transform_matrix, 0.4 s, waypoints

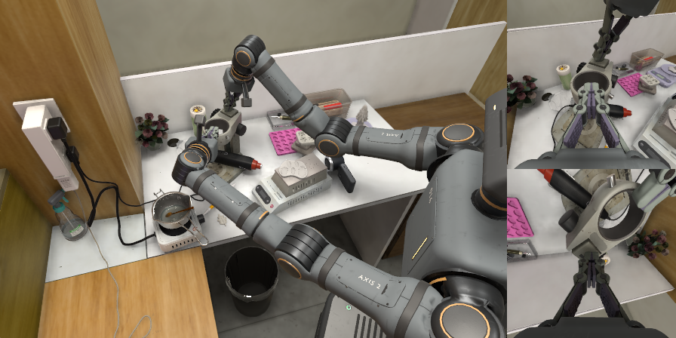R 694 -307 227, 36 -10 -93, 76 60 23, 0. L 693 -191 215, 18 -93 -32, -98 -20 2, 0. Camera 313 477 899, 24 -62 -74, -94 -35 0
right matrix: -0.533 0.765 0.362 0.694 0.794 0.600 -0.099 -0.307 -0.293 0.234 -0.927 0.227; gripper: 0.000
left matrix: 0.078 -0.980 0.181 0.693 -0.314 -0.196 -0.929 -0.191 0.946 0.016 -0.323 0.215; gripper: 0.000

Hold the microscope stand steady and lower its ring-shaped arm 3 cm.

right matrix: -0.533 0.769 0.353 0.695 0.795 0.598 -0.103 -0.307 -0.290 0.226 -0.930 0.221
left matrix: 0.076 -0.979 0.189 0.693 -0.321 -0.203 -0.925 -0.191 0.944 0.010 -0.330 0.191
